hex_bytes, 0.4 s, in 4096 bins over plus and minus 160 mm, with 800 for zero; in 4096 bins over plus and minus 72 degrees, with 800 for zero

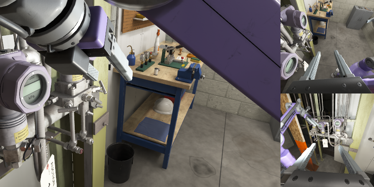R 343 127 477, -97 20 -10, -7 15 99, 80. L -37 124 329, 28 63 73, 96 -19 -21, 47. Camera 1495, 4 42 91, 100 -10 0

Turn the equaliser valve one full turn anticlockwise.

8008008028018008000009386F3BC793E6B6A7D799
